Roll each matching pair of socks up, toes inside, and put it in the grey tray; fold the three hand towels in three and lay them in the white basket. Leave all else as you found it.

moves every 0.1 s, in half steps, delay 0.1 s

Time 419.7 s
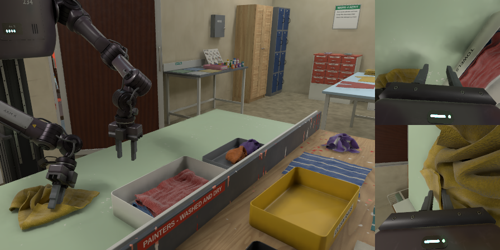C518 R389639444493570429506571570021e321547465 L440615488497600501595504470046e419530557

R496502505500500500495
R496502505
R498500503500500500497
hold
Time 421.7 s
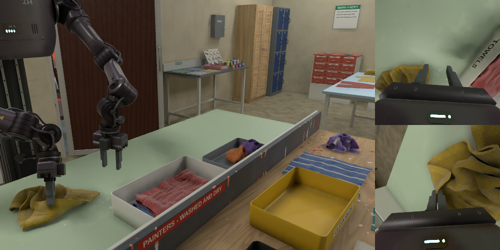C518 R389633441511589456476546586003e302546453 L426622482495600502595506470046e413533552

R500494497515478503500 L475516490502500501500
R498494496514478505500 L478516489
R501494496513478507500 L477516488
R504496495510476507500 L475516490
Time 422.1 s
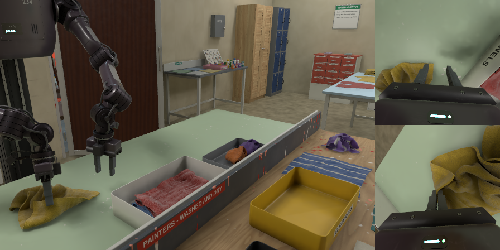C518 R389632440515594469460534585003e300545453 L421626479494600503595507470046e409534548

R504494495510476507500 L477516491
R501494496510476507500e519488487 L478516489
R501494496508476506500 L477516491
R501496496510476507500 L475516490
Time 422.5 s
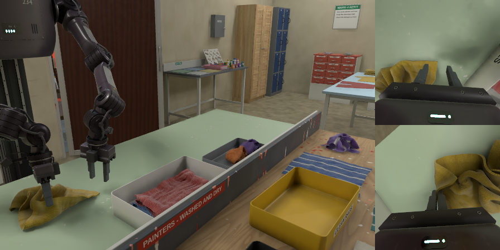C518 R390631438515597479444526579003e302544451 L416630476494600503595507470046e406534544

R502496497510476507500 L475516490
R501498498508476506500 L477514491
R501498498506480505500 L482512494
R502498501504486505500 L488510496
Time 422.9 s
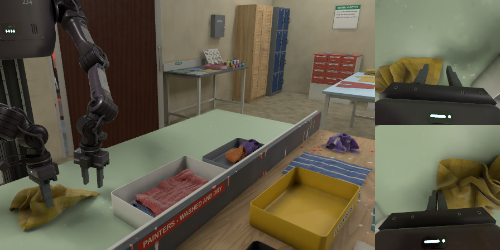C518 R390631437513598488429518568003e306542449 L411634473494600503595507470046e402534540

R502496501502490504500 L491504499
L494500501
hold
L498498506499500502500
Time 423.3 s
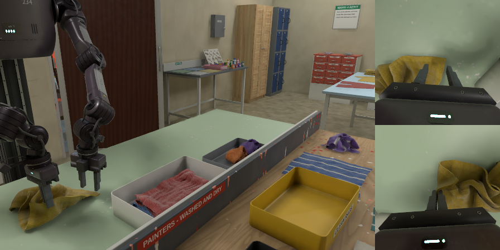C518 R391631437511599492423514563003e308541449 L409636472494600503595507470046e400534538

hold
L499496504
hold
hold
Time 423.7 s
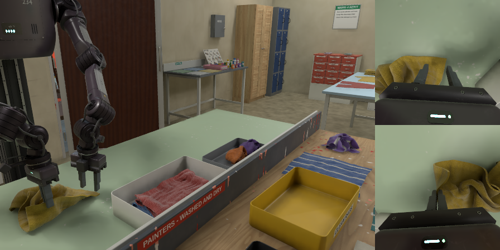C518 R391631437511599491424514563003e308541449 L409636472493600503595507470046e400534538

R500498503 L501496506
hold
L500496507
hold
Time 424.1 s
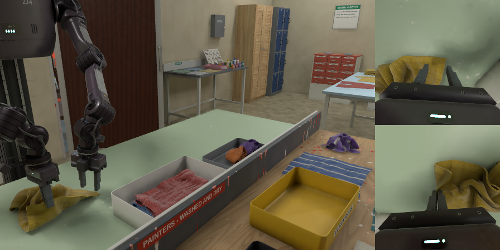C518 R391631437511599491424514563003e308541449 L409636472493600503595507470046e400534538

hold
L499498504
hold
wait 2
Le494510505
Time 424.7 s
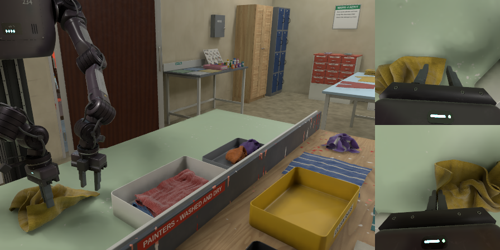C518 R391631437511599491424514563003e308541449 L409636472493600503595507470046e400534539

L498496503e487520515
Le484522515
R499498504 Le483520513
Le482520514
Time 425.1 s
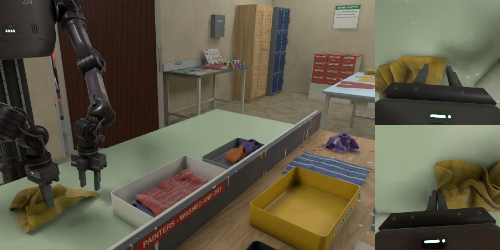C518 R391631437511599491424514563003e308541449 L409636472493600503595507470046e398538542

Le481520513
Le477520511
L498500503e480514508
L499506502498502499500e491502499
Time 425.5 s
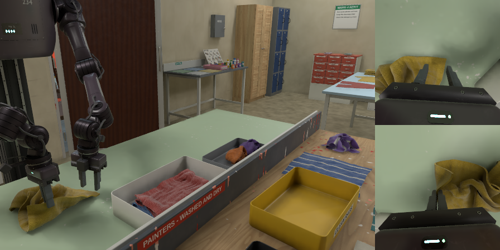C518 R391631437511599491424514563003e309541449 L409636472493600503595508470046e394543546

L500512503498504499500
L502520501498506499500
L498526499500506500500
L498526499500506500500
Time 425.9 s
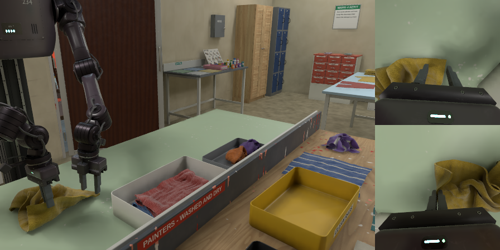C518 R391631437511599491424514563003e309541449 L409640472493600502594507467046e392544546

L497522500498506499500
L499514502
L499506504500502500500
hold
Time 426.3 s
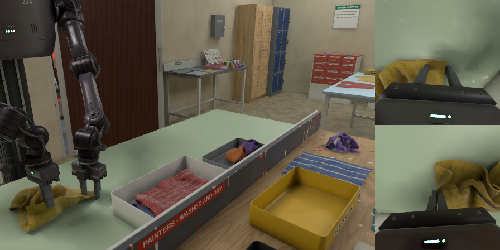C518 R391630437511599491424514563003e309541449 L409644471494600503593507464045e392540541

hold
hold
hold
hold
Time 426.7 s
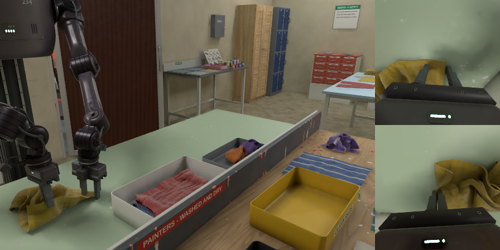C518 R391631437511599491424514563003e309541449 L409644471494600503593507464045e392539540

hold
L499502504500500500495
hold
hold
hold
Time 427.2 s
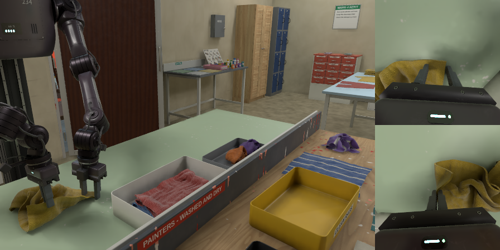C518 R391630437511599491424514563003e309541449 L409644471494600503593507464045e392539539

hold
L498502506498500499495
hold
L498502506500500500495
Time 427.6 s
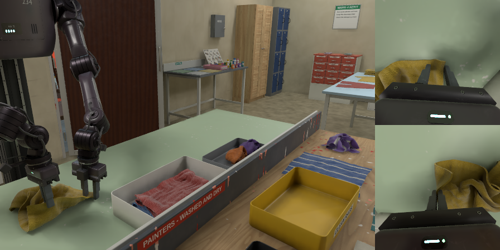C518 R391631437511599491424514563003e309541449 L409644471494600502593506463035e392540540

hold
L500502507500500500495
hold
L500502507500498500495
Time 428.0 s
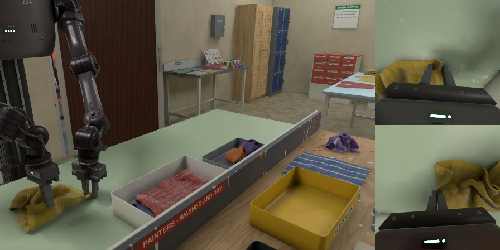C518 R391631437511599491424514563003e309541449 L409644471494600503593507463026e392539540

hold
L500502507498500499495
hold
L500504507500500500495
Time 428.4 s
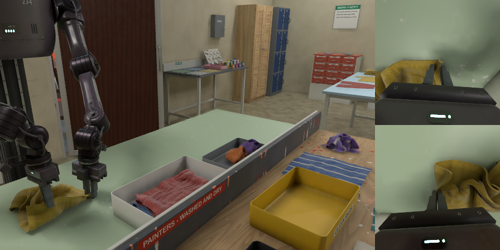C518 R391631437511599491424514563003e309541449 L409644471493600502593507463017e392540540

hold
L500504507501500498496
hold
L500504507500498500497
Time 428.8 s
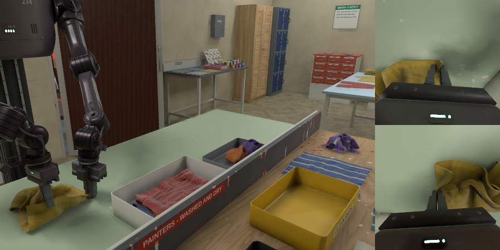C518 R391631437511599491424514563003e309541449 L409644471494600503593507463012e392539539

hold
L500504507498500499497
L500504507498500499505
L497504508
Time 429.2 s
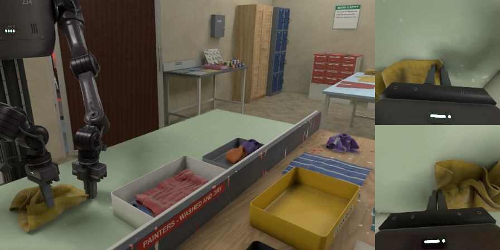C518 R391631437511599491424514563003e309541449 L409644471494600502593507463011e392539540

L497504508500500500505
L499502509501500498504
R499496502 L500498507
R499494502 L500494507500502497504
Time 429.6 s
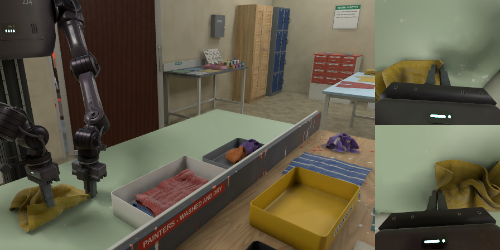C518 R391630437511599491424514563003e309541449 L409644471494600502593506463009e392540540

R499492502 L501486506498504496500
R498488503498498499500 L501480506498506496504
R496488505 L499476504499506494500
R496488505498500499500 L500476503497506493500
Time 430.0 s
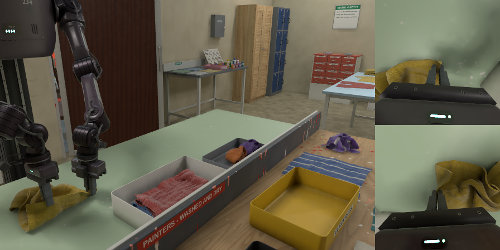C518 R391629437512599491423515562003e308541448 L410641471497600502592503460008e393542544

R496488505 L500476503496508495500
R498490503498500499500 L502476504496508495500
R499490504 L502478504496508495500
R498488506498500499500 L504478505496508492500
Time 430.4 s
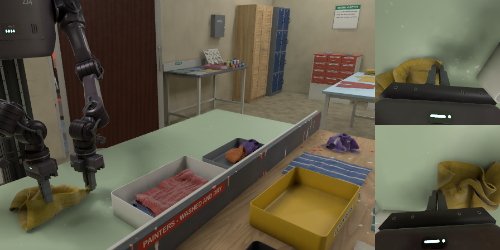C518 R390627437512599490424516562003e306541448 L410636471502600499589498455008e393545549

R496488505498500499500 L506476505496508492500
R496490505498500499500 L505478506496508495500
R498490506 L505478506496508495500
R498490506498500499500 L507478507496508495500
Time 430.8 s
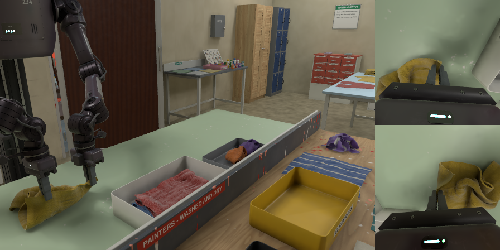C518 R390625438513599489424517562003e305541447 L411631472506600496586493450008e395547554

R498488506 L507478507495508494500
R496488505498500499500 L509478509495508494500
R495490506 L509478509496508495500
R495490506500498497500 L509478509497508493500
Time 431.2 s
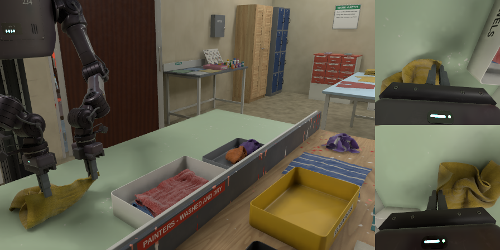C518 R389623438514598488424518562003e303541447 L413627473511599492582487445008e396548559

R495490506 L509480509497510493500
R497490508498500499500 L510480510496508495500
R497492508 L507480510496506495500
R498492506498500499500 L507484510496506495500
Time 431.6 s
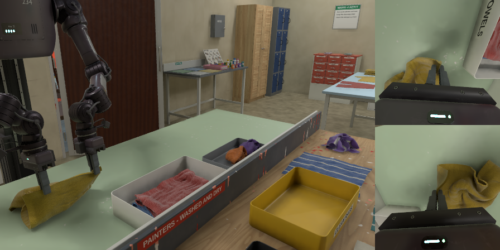C518 R389621439515598488424520562003e301541447 L415622474515598489578482440008e398549563

R498494503 L504490508498506496500
R496496502 L505494506
hold
hold
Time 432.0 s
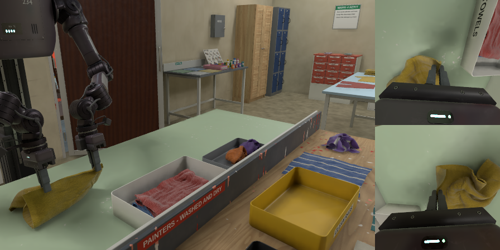C518 R389620440516598488424520562003e301541447 L416621475516598487575479438008e399549566

hold
hold
hold
R498488499497500498500 L502488504500500497500
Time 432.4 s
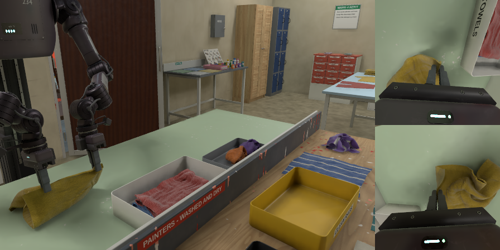C518 R389620440516598488424520562003e301541447 L416621475516598487575479438008e399549566

R500474500495500496500 L504474505498500496500
R502458501494500495500 L507458507495498494500
R504446505492502494500 L510448510493498493500
R505440506491502491500 L512440511493500490500
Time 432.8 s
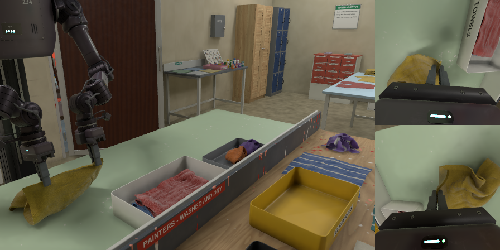C518 R389613441520597485425525561003e299540446 L417614475519597484575475439008e399549568

R506438505490500490500 L513438512493500490500
R509436504490500490500 L515436511493498490500
R509436504490500490500 L517436510493498490500
R511436505489502492500 L519436511493498490500
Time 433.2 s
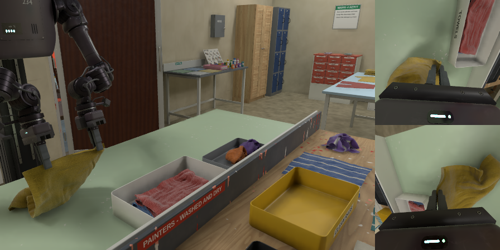C518 R392600442527594479427535559003e297539445 L419601477526594478573466441008e399551572

R513438507489502492500 L519438511493498490500
R515438506490500490500 L521438512494500488500
R517436507490500490500 L522436514492500487500
R520436507490502490500 L525438513491498489500
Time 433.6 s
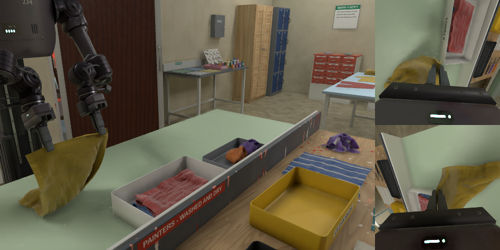C518 R395587444534590472430544557003e299539445 L423587478533590472570457443007e396552574

R523436509488500489500e531486491 L527438514491498489500
R525436510489500487500e536444454 L528436513492498487500
R524436508491500489500e540410431 L526436512492500487500
R522438504490500490500e544400436 L526438509491500489500
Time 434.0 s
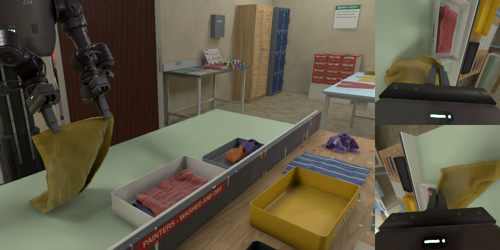C518 R400573446542584466435554553003e305534441 L429574481541585466566447446007e394553575

R520438502490502490500e542406452 L526438509491498489500
R519438504491502489500e536416467 L525436510491498486500
R519436504489500487500e534420477 L523434509491500486500
R522436504487500488500e534424480 L526434509491500486500
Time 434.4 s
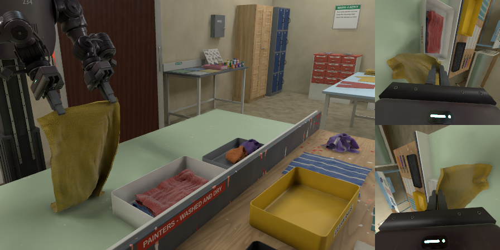C518 R406560447549578460440563549003e313514430 L434560482548578460560437450007e393553574

R523436502487500488500e534428487 L527436507488498486500
R523436502488502486500e532430493 L528436506488498486500
R523436502489502487500e530434497 L528436506491500486500
R522440501488500489500e526440502 L525440503491500486500e533486506
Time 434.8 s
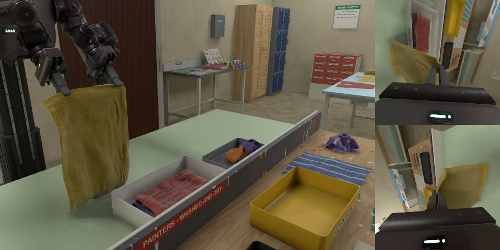C518 R411547447556569454447573544003e320499427 L440547482556569454554428456007e397552574

R517448500490500490500e520450502 L520446502491498489500e535484510
R512460501493502493500e515464503 L516458505493498493500e530486507
R506474499495502494500e510478503 L509472504495500494500e522488504
R501486498 L505486504e518492503
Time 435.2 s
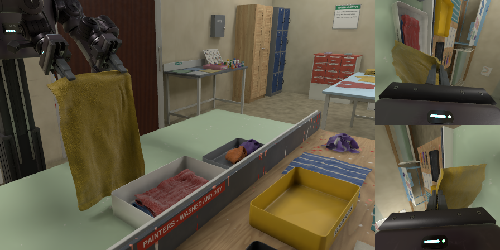C518 R415537448561562450452578539003e325488427 L444537482560562451548422461007e401550575

Le512494501
hold
hold
hold
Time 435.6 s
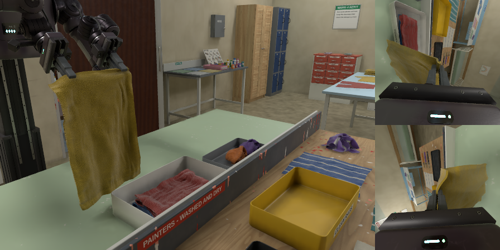C518 R416536447561561450453579539003e325486428 L444536482561561450547421461007e402549575

hold
hold
hold
hold
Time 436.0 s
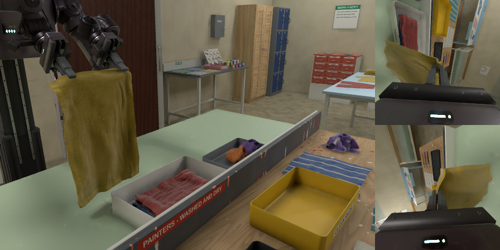C518 R416536448561561450453579539003e325486427 L444536482561561450547421461007e402549575

hold
hold
hold
hold
